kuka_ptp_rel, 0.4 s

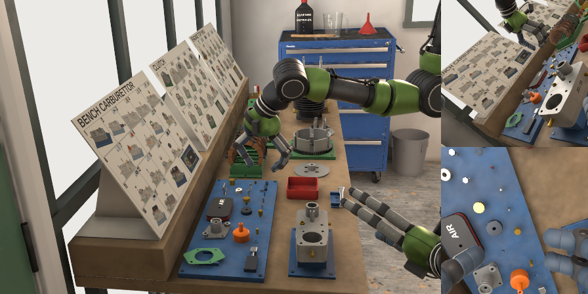R joints -7 3 104 -22 -73 -147, 537 -201 122, 0 0 -100, -90 44 0, 49, tips 0 -34 133, 12 32 133, -12 32 133. L joints 31 -19 101 59 -108 -63, 380 136 163, 56 -83 6, -51 -40 -76, 126, tips 0 75 145, 12 -74 147, -12 -74 147. Torso joints 776. Base. Camera 622 869 608, 1 -93 -37, -100 1 -6

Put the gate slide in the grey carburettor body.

R: PTP_REL {A1 -5.56, A2 2.19, A3 -5.64, A4 -1.06, A5 2.47, A6 2.47}
R: GRIP(37.9)
R: SET_thumb({thumb_x 0.0, thumb_y 0.9, thumb_z 0.6})
R: SET_index({index_x 0.0, index_y -1.5, index_z -0.1})
R: SET_middle({middle_x 0.0, middle_y -1.5, middle_z 0.0})
